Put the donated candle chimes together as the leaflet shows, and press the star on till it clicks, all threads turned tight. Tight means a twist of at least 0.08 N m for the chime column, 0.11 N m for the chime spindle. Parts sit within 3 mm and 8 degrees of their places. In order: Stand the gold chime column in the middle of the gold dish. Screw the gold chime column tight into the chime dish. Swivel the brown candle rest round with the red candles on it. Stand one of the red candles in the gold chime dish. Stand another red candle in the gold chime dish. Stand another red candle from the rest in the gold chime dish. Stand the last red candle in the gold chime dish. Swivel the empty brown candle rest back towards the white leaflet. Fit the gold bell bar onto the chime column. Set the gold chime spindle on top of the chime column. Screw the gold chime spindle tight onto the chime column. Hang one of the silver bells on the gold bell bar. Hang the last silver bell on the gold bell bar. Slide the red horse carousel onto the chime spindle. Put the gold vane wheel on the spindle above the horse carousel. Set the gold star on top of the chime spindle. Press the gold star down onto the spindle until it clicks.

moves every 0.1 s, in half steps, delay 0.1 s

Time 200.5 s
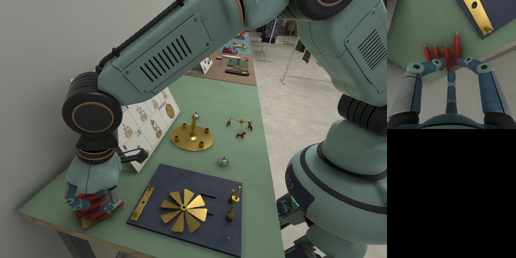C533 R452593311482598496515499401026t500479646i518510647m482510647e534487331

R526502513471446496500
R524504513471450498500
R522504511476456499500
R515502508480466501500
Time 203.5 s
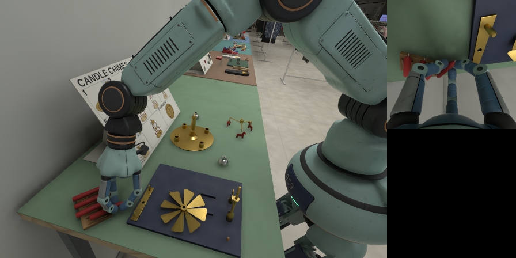C533 R459601313493593465561476424010t500484647i511507646m492506645e531489341

hold
hold
hold
R500488500i492491495m503494498
R502474502
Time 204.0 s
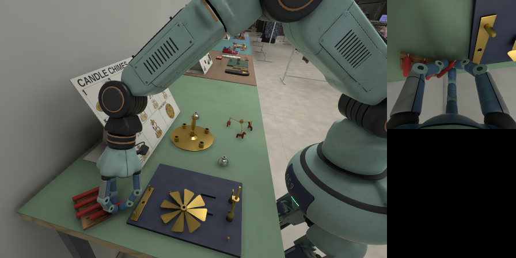C533 R459600313493593465561476424010t500484647i511507646m492506645e532489341

R505460505502498500500
R512454512508494501500
R534460538525486503500
R557472563543476504500i493491495m503494497
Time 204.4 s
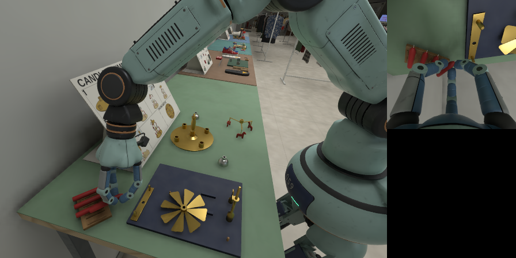C533 R460593315493594467562478425010t500484647i510507646m492506645e535484341

R567478575555466500500
R570480579562458493500
R567482577565456485500t500511495i494491495m502495498
R565482576565460475500
